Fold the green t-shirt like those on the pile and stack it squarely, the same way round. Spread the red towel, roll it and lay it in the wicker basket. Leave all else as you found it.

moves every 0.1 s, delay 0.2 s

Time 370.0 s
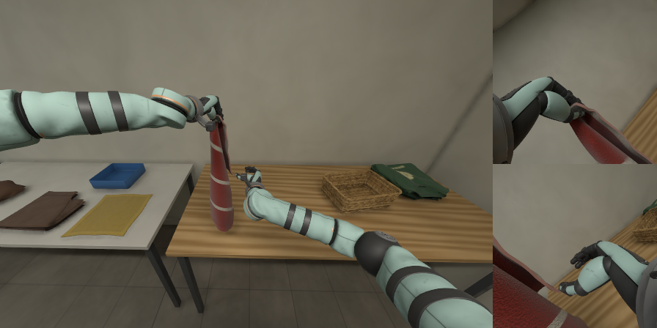C532 R497594384432517571572500570040t513513604i517565606m503566605e574592301 L479541383523574563474567430000t512468604i519461605m504460606e407520290 E500530

R501498499
hold
R499498499
R497498499
R494497499
R491497499
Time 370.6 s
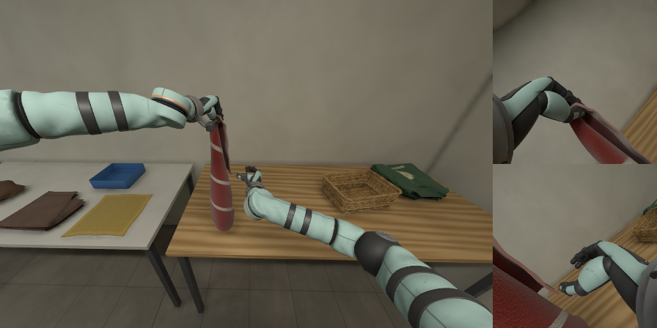C532 R497594384432517571572500570040t513513604i517565606m503566605e573592301 L479541383523574563474567430000t512468604i519461605m504460606e407520290 E500530

R489498500500499500500
R488498502
R490498506
R492498509
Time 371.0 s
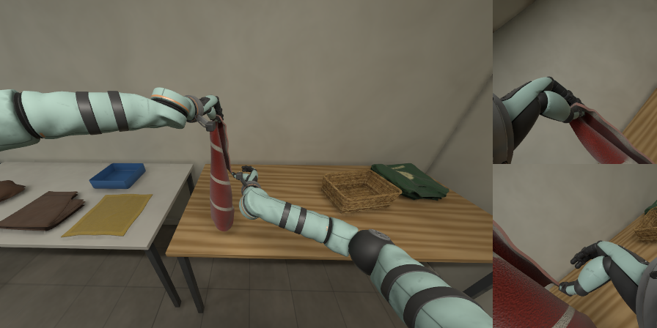C532 R493593384431517570571500570040t513513604i517565606m503566605e570591302 L479541383523574563474567430000t512468604i519461605m504460606e407520290 E500530

R493498510
R494498510
R494498509
R495499507
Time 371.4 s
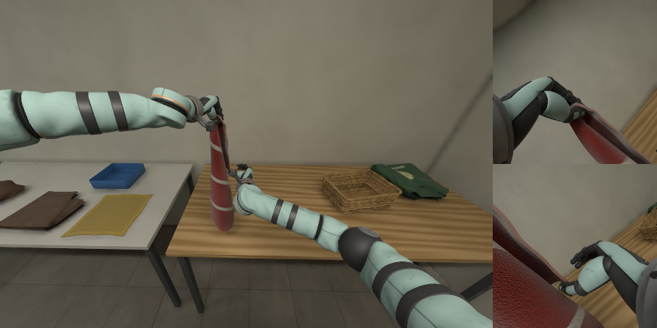C532 R489593389431517570571500570040t513513604i517565606m503566605e564590303 L479541383523574563474567430000t512468604i519461605m504460606e407520290 E500530

R497499504
R499498502
hold
R501498499
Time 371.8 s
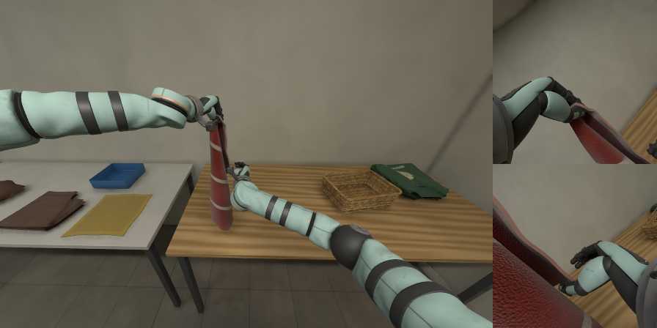C532 R486593392431517570571500570040t513513604i517565606m503566605e560589303 L479541383523574563474567430000t512468604i519461605m504460606e407520290 E500530

hold
hold
hold
hold
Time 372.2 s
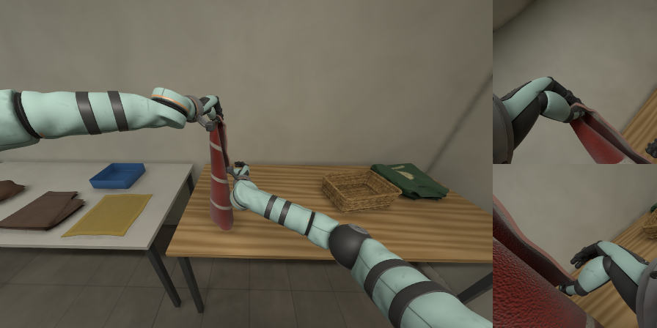C532 R486593393431517570571500570040t513513604i517565605m503566605e559589303 L479541383523574563474567430000t512468604i519461605m504460606e407520290 E500530

hold
hold
hold
hold
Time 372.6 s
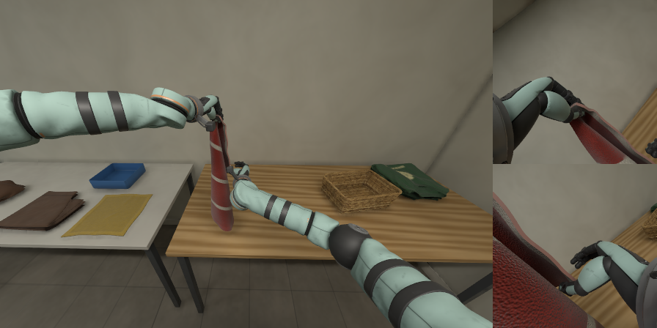C532 R486593393431517570571500570040t513513604i517565606m503566605e559589303 L479541383523574563474567430000t512468604i519461605m504460606e407520290 E500530

hold
hold
hold
hold
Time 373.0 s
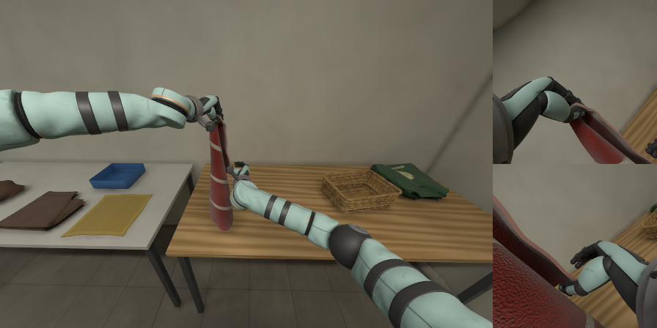C532 R486593393431517570571500570040t513513604i517565606m503566605e559589303 L479541383523574563474567430000t512468604i519461605m504460606e407520290 E500530

Rt500503500i500497500m500497500
R500499498t500505500i500495500m500495500
Rt500505500i500495500m500495500
R500498497t500505500i500494500m500495500
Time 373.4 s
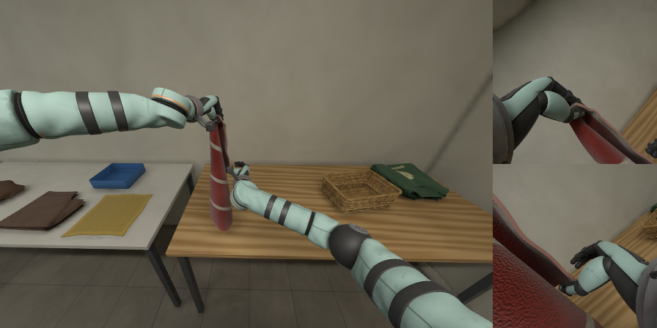C532 R486593393431517570571500570039t513513604i517565606m503565605e559589303 L479541383523574563474567430000t512468604i519461605m504460606e407520290 E500530

R500498497t500504500i500494500m500495500
R500498498t500504500i500494500m500495500
R499498498t500504500i500494500m500495500
R499498497t500504500i500494500m500495500
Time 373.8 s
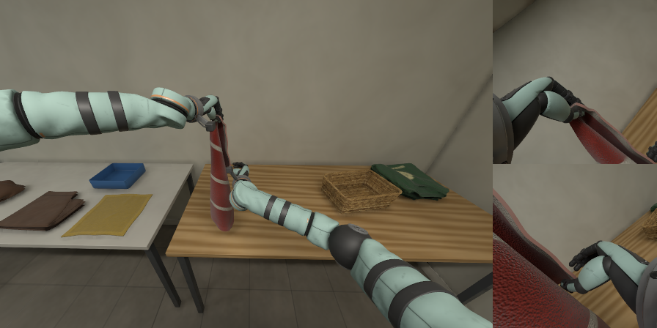C532 R486593392431517570571500570026t513519604i517557606m503558605e559589303 L479541383523574563474567430000t512468604i519461605m504460606e407520290 E500530

Rt500504500i500494500m500494500
Rt500504500i500494500m500494500
R500498497t500505500i500494500m500494500
Rt500505500i500493500m500494500
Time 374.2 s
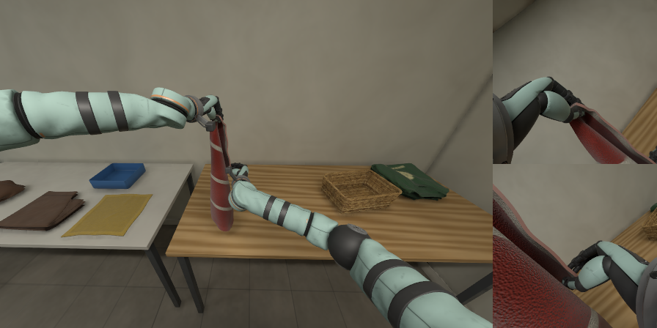C532 R485593392431517570571500570015t513523605i517550606m503552606e559589303 L479541383523574563474567430000t512468604i519461605m504460606e407520290 E500530

R500498498t500505500i500493499m500494500
R500498498t500505500i500493498m500494500
R499498497t500506499m500494499
Rt500504499i500497499
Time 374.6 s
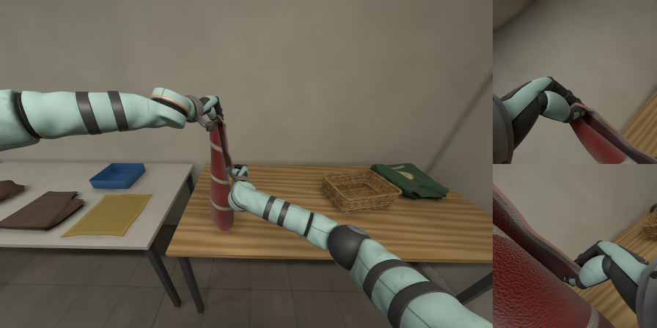C532 R485593392431517570571500570003t513528605i517543606m503545606e559589303 L479541383523574563474567430000t512468604i519461605m504460606e407520290 E500530

Rt501516494i499489495m501494496
Rt503529487i497480490m501490494
Rt504538479i496475485m501487491
Ri496477486
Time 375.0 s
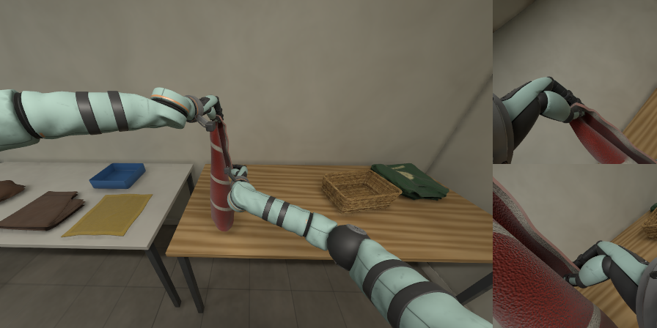C532 R484593391431517570571500570001t513528605i518541605m503542606e558589303 L479541383523574563474567430000t512468604i519461605m504460606e407520290 E500530

Rm500487492
hold
Ri496476485
hold
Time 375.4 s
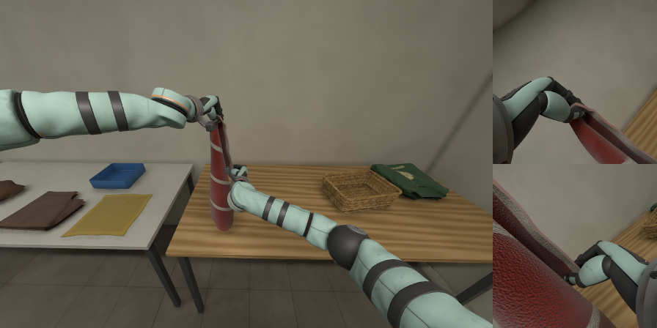C532 R484593391431517570571500570000t514529605i518541605m504540604e558589303 L479541383523574563474567430000t512468604i519461605m504460606e407520290 E500530

hold
hold
hold
hold
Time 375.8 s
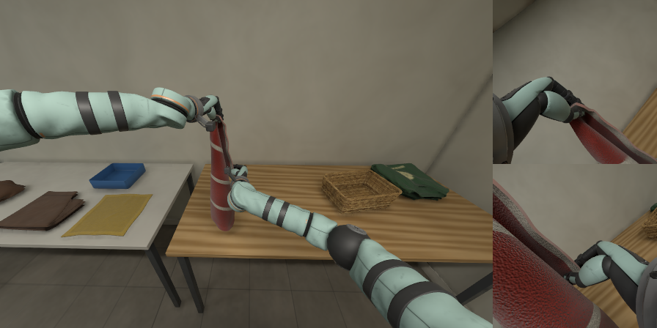C532 R484593391431517570571500570000t514530605i518541605m504540605e558589303 L479541383523574563474567430000t512468604i519461605m504460606e407520290 E500530

hold
hold
hold
hold
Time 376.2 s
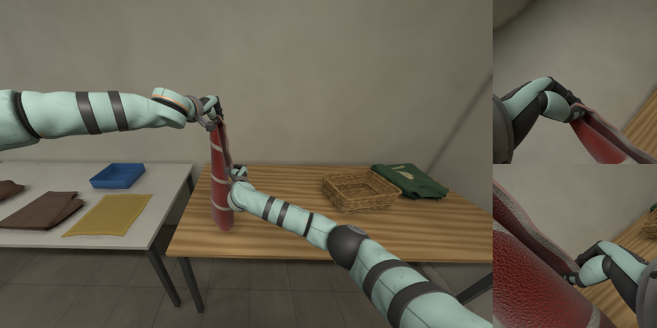C532 R484593391431517570571500570000t514530605i518541605m504540605e558589303 L479541383523574563474567430000t512468604i519461605m504460606e407520290 E500530

hold
hold
hold
hold
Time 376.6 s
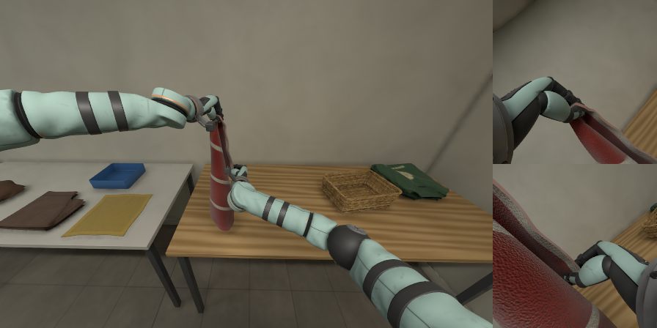C532 R484593391431517570571500570000t514530605i518541605m504540605e558589303 L479541383523574563474567430000t512468604i519461605m504460606e407520290 E500530

hold
hold
hold
hold
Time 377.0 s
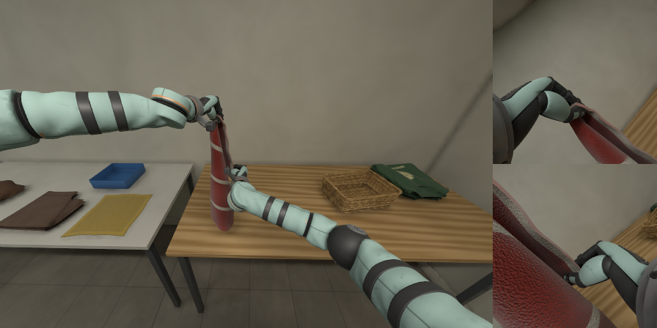C532 R484593391431517570571500570000t514530605i518541605m504540605e558589303 L479541383523574563474567430000t512468604i519461605m504460606e407520290 E500530

hold
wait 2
R503498499500500499500 L501499499
R507498500501500497500 L501500500501501500500
R512498501502499495500 L500502501
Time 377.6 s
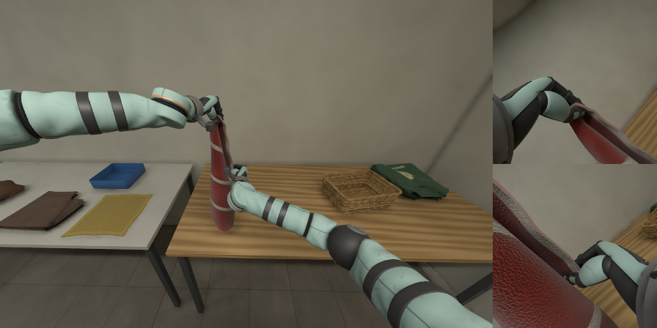C532 R484593391431517570571500570000t514530605i518541605m504540605e558589303 L479541383523574563474567430000t512468604i519461605m504460606e407520290 E500530

R517498502503499492500 L500504502501502499500
R521497503504499490500 L500505504502503499500
R522497504505498489500e519493502 L500506505502503499500
R522497504505498488500 L500506505502502499500
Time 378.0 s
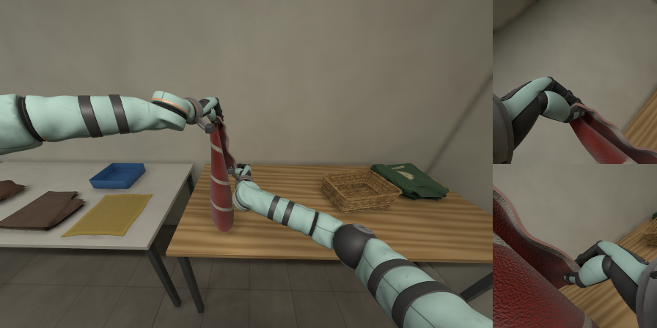C532 R489593392432521570570492571000t514530605i518541605m504540604e563589303 L479542384525574563473568432000t512468604i519461605m504460606e406522291 E500530

R522496503505498488500 L500506505502502499500
R521495503505498488500 L500506505502503499500
R520495503504498488500 L500506505502503499500
R518495503504499489500 L500506505502503499500
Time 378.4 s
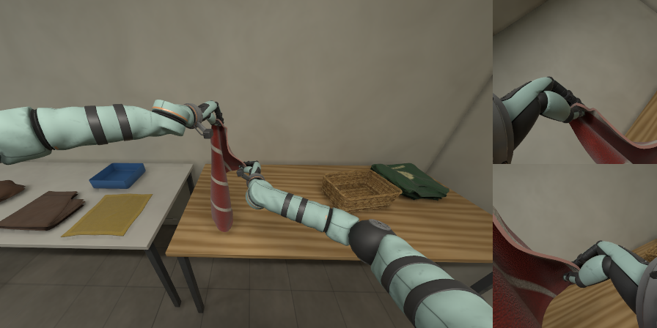C532 R498593394434528570565474571000t515530605i518541605m504539604e571586304 L479545387528571564472570435000t512468604i519461605m504459606e405527293 E500530

R518495503505499489500 L499506505502503499500i495523486
R517494503505498488500t503536479 L499506505502503499500
R517493503505498488500 L500506505502502499500
R517492503505498488500 L500505505502502498500
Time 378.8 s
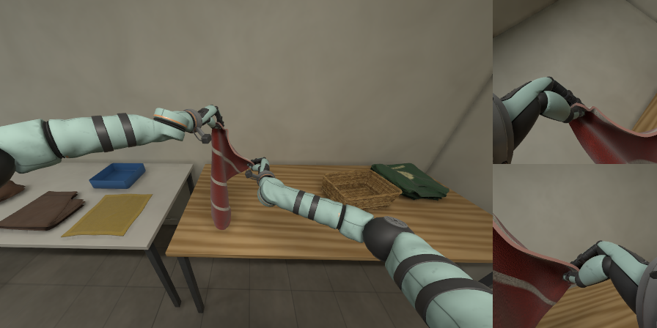C532 R507591396438534571558458570000t515530605i518541605m504538604e578583303 L478549390532569565470572438000t512468604i519461605m504459606e405532295 E500530

R516491503505498488500 L500506504502503499500
R516490502505499488500 L499506504502503499500
R515489502505499488500 L499506505502503499500
R514488502504498489500 L499506505503503499500
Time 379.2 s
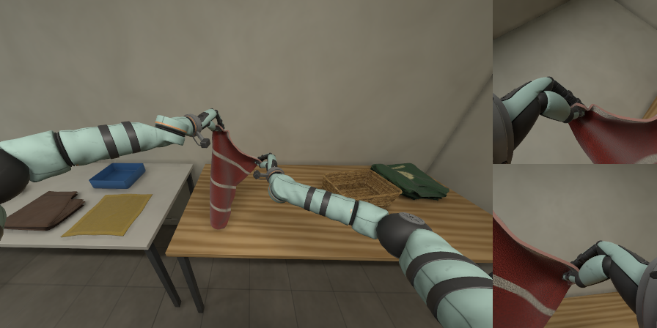C532 R514589398443540572546443568000t516530605i518542605m504537603e584579303 L478552393536567565468574441000t512468604i518461605m504460606e404538296 E500530

R513487502504498489500 L500506505503503499500
R511487502505498488500 L499506505502502499500
R510487502505498488500 L499506505502502499500
R509487502505499488500 L499506505502503499500
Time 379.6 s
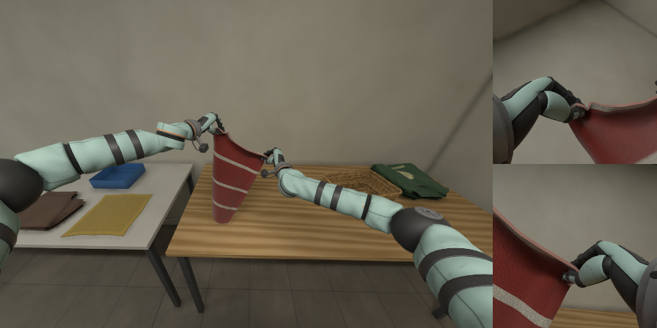C532 R521585400449545574534432565000t516530605i518542605m504536603e589574302 L478555396540564566467577445000t512468604i518461605m504460606e405544298 E500530

R507486502505499488500 L499506505502503499500
R507486502504498488500m500494496 L499506505502503498500
R507485502504498488500 L499506505502503498500
R507484501505499488500 L499506505502502499500
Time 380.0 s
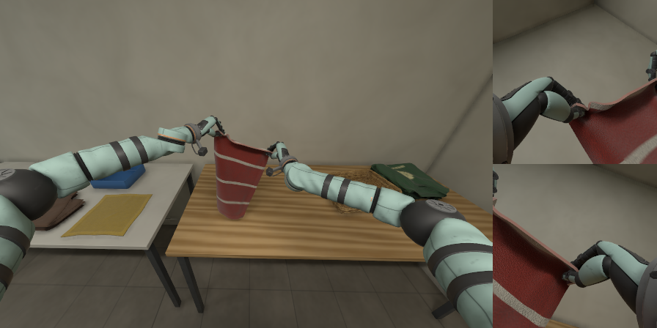C532 R525580402456548576518422560000t516530605i518542605m504535602e591569302 L477559399543562566466579449000t512468604i518461605m504459606e406550300 E500530

R505483501505499489500 L500506504502502499500
R505484501505498489500 L499505504502503499500
R504483501505498488500 L499506505502503499500
R503484501504498489500 L499505504502502499500
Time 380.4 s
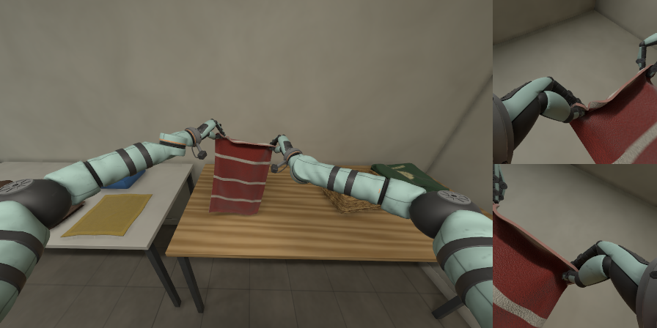C532 R527573403464550579502416554000t517530605i518542605m504534602e593563302 L477562402547559565466581452000t512468604i518461605m504459606e408557301 E500530

R502485500503499491500i496475485 L499504503502502499500
R501488499502499494500 L499502502
R501493499501499496500 L499501500
R501495499501500498500 L499500499501500500500
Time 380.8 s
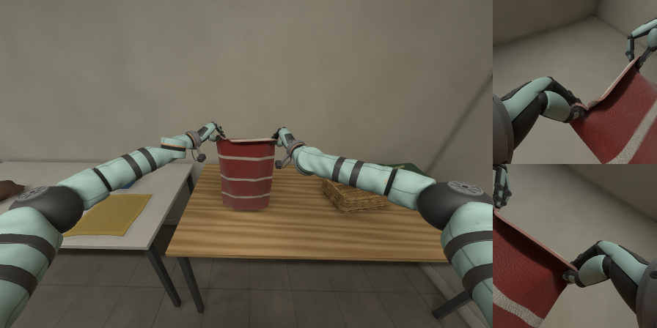C532 R529567404470550581487414549000t517530605i518542605m504534602e594557302 L477565404551556565465583456000t512468604i518461605m504459606e410561302 E500530

hold
hold
hold
hold
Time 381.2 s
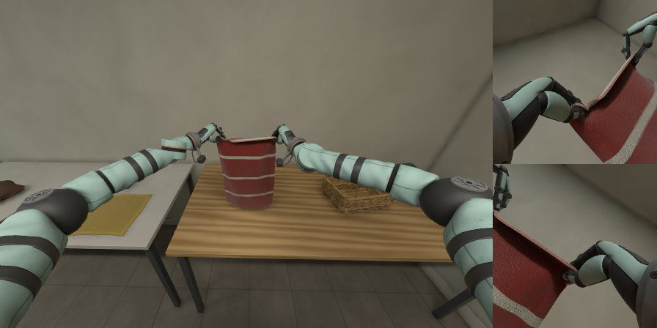C532 R529566405471550581483414547000t517530605i518542605m504534602e594555302 L477566405552556565465583457000t512468604i518461605m504459606e411563302 E500530

hold
hold
hold
hold
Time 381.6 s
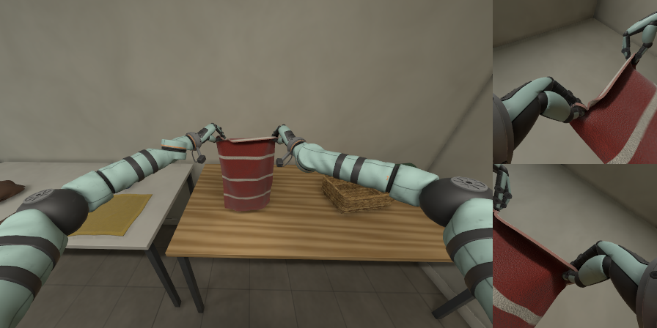C532 R529566405471550581483414547000t517530605i518542605m504534602e594555302 L477566405552556565465583457000t512468604i518461605m504459606e411563302 E500530

hold
hold
hold
hold
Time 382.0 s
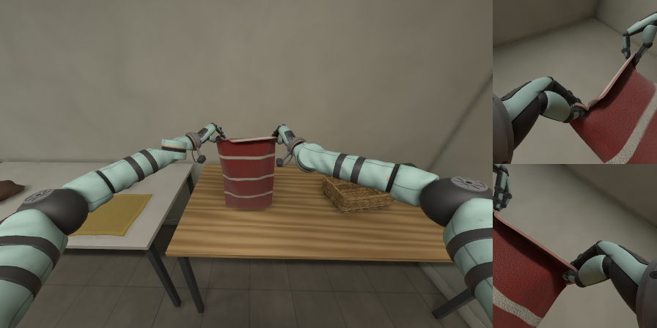C532 R529566405471550581483414547000t517530605i518542605m504534602e594555302 L477566405552556565465583457000t512468604i518461605m504459606e411563302 E500530

hold
hold
hold
hold
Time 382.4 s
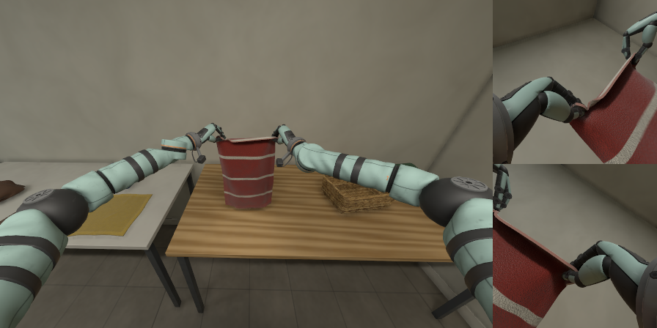C532 R529566405471550581483414547000t517530605i518542605m504534602e594555302 L477566405552556565465583457000t512468604i518461605m504459606e411563302 E500530

hold
hold
hold
hold
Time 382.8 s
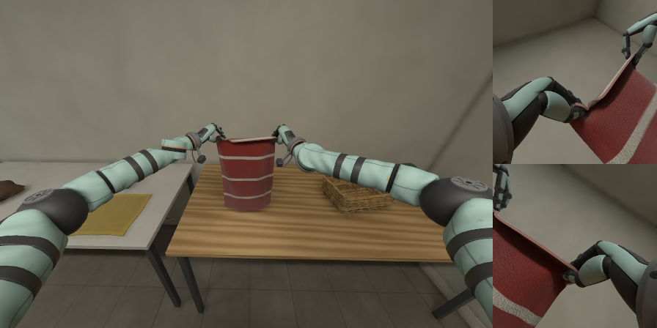C532 R529566405471550581483414547000t517530605i518542605m504534602e594555302 L477566405552556565465583457000t512468604i518461605m504459606e411563302 E500530

hold
hold
hold
hold
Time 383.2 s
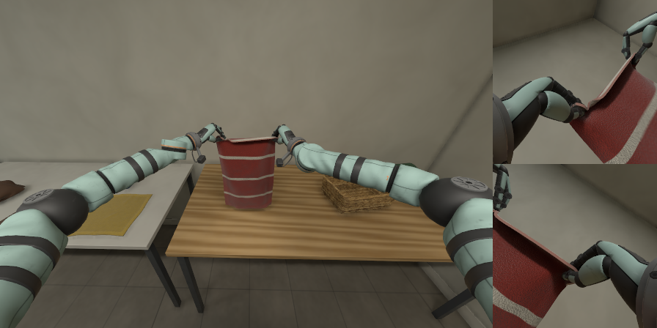C532 R529566405471550581483414547000t517530605i518542605m504534602e594555302 L477566405552556565465583457000t512468604i518461605m504459606e411563302 E500530

hold
hold
hold
hold
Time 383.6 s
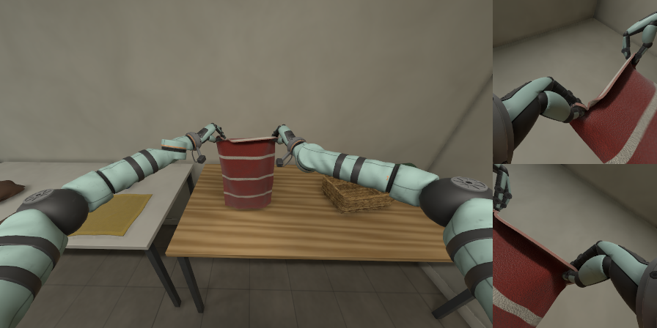C532 R529566405471550581483414547000t517530605i518542605m504534602e594555302 L477566405552556565465583457000t512468604i518461605m504459606e411563302 E500530

hold
hold
hold
hold
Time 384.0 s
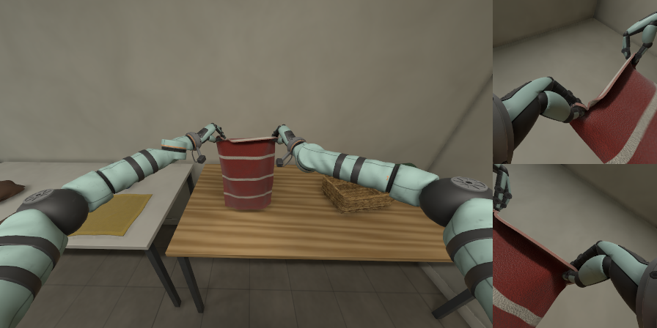C532 R529566405471550581483414547000t517530605i518542605m504534602e594555302 L477566405552556565465583457000t512468604i518461605m504459606e411563302 E500530

hold
hold
hold
hold
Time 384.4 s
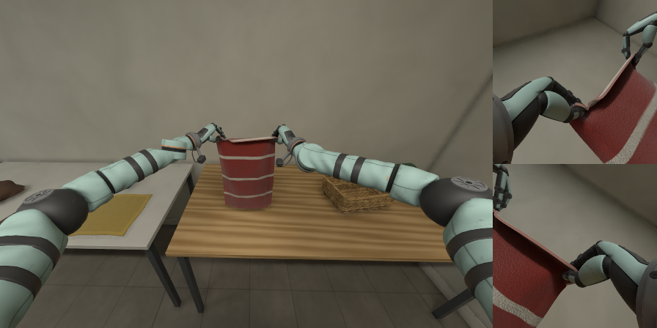C532 R529566405471550581483414547000t517530605i518542605m504534602e594555302 L477566405552556565465583457000t512468604i518461605m504459606e411563302 E500530

hold
hold
hold
hold
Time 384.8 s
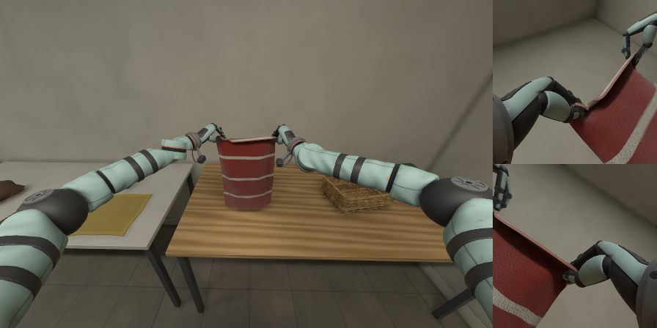C532 R529566405471550581483414547000t517530605i518542605m504534602e594555302 L477566405552556565465583457000t512468604i518461605m504459606e411563302 E500530

hold
hold
hold
hold
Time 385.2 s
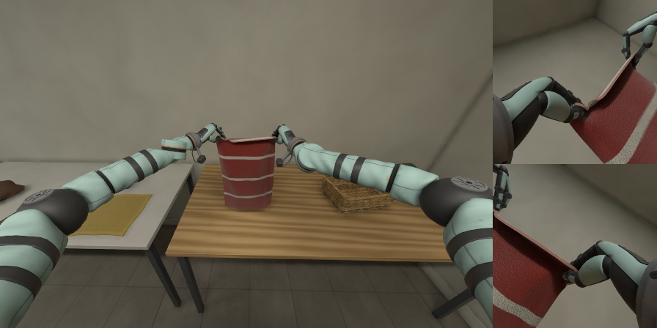C532 R529566405471550581483414547000t517530605i518542605m504534602e594555302 L477566405552556565465583457000t512468604i518461605m504459606e411563302 E500530

hold
hold
hold
B504500500
B512500500
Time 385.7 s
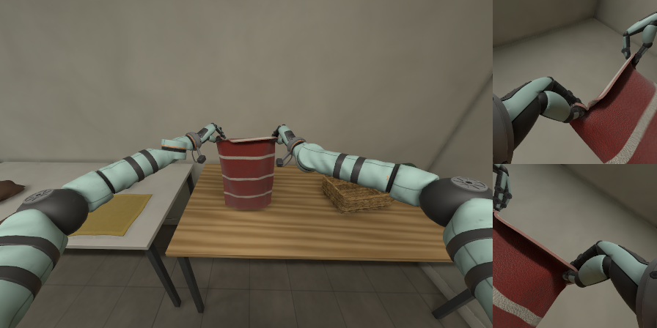C532 R529566405471550581483414547000t517530605i518542605m504534602e594555302 L477566405552556565465583457000t512468604i518461605m504459606e411563302 E500530

B523500499
B533500499
B542500499
B548500498
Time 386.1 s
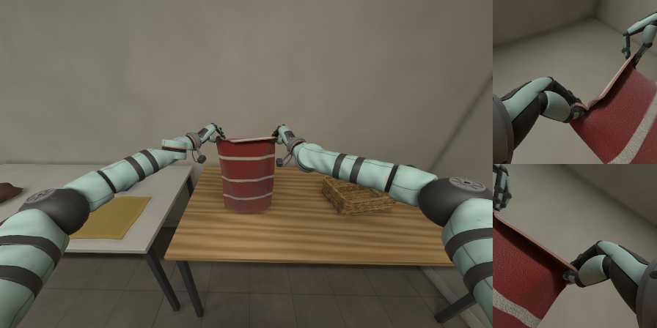C531 R529565406471550582483413547000t517530605i518542605m504534602e593556303 L477565406552555566465583457000t512468604i518461605m504459606e412563304 E500530

B553499498
B554499498
B553500498
B550500498
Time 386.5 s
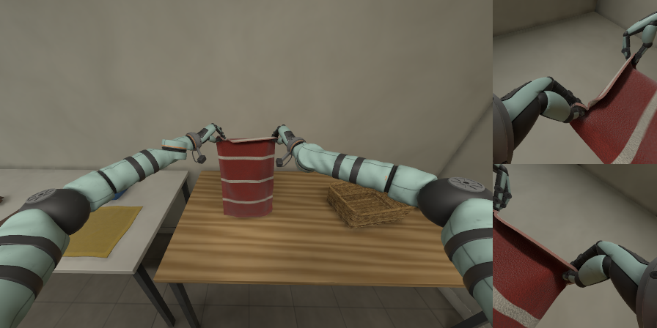C532 R529566405471551581483414548000t517530605i518542605m504534602e593556299 L477566405552556565465583456000t512468604i518461605m504459606e412563299 E500530

R500497495 B544500499
B537500499
L499496495 B528500499
B518500499
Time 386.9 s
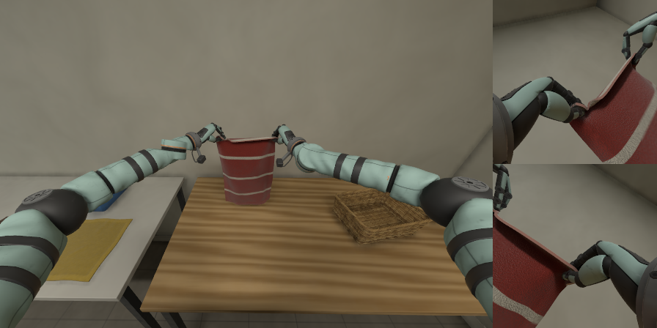C532 R529566404471551581483414548000t517530605i518542605m504534602e594555298 L477566404552556565465583456000t512468604i518461605m504459606e411563299 E500530

B507500500
hold
hold
hold
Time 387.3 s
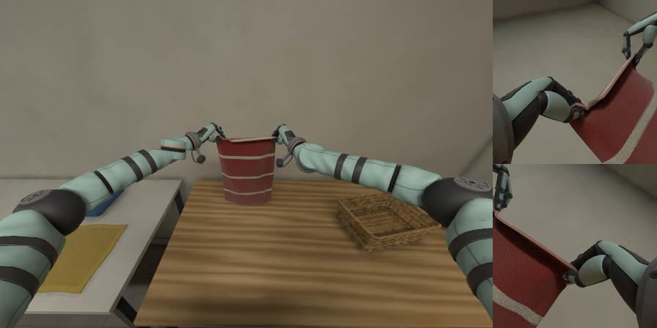C532 R529566403471551581483414548000t517530605i518542605m504534602e594555299 L477566404552556565465583457000t512468604i518461605m504459606e410563300 E500530

hold
hold
hold
hold
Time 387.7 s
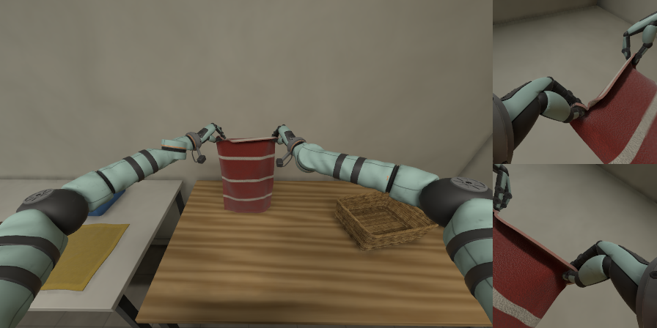C531 R529565405471550582483414547000t517530605i518542605m504534602e594556303 L477566405552555565465583457000t512468604i518461605m504459606e411563303 E500530

hold
hold
L500498497
R500499499
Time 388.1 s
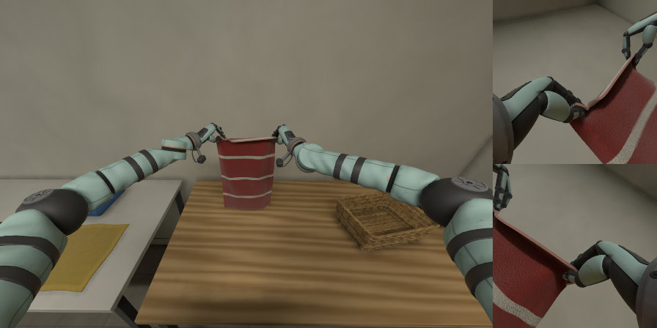C532 R529566404471550581483414547000t517530605i518542605m504534602e594555302 L477566405552556565465583457000t512468604i518461605m504459606e411563302 E500530

hold
hold
R500500501 L499499501
R499502504 L497501503
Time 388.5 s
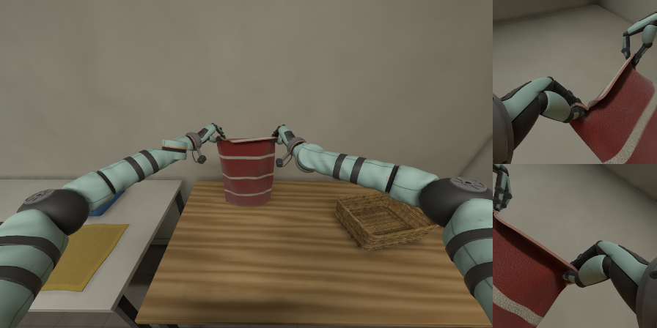C532 R529566405471550581483414548000t517530605i518542605m504534602e594556302 L477566405551556565465583457000t512468604i518461605m504459606e411563302 E500530

R497506509499499499500 L496506508
R495511513498499499500 L494512512501499499500
R495519513497499499500 L493519511
R496525508497499499500 L494525507
